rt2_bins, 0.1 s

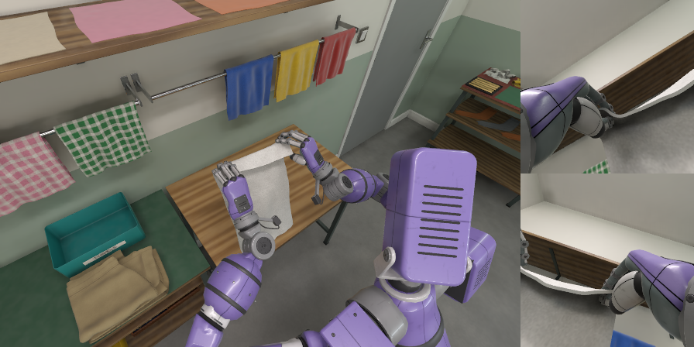R 542 6 530, 91 40 -8, 9 0 100, 0, tips 17 43 122, 20 57 126, 4 58 125, -13 51 122. L 542 199 532, 100 -4 -8, -8 1 -100, 0, tips 17 -49 121, 25 -59 126, 4 -55 125, -13 -50 122. Base. Camera 107 392 1052, 53 -39 -75, -57 -82 2

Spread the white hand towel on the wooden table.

0 128 128 128 128 128 128 255 128 128 128 128 128 128 128 128 128 128 128 128 128 128 128 128 128 128 255 128 128 128 128 128 128 128 128 128 128 128 128 134 136 120
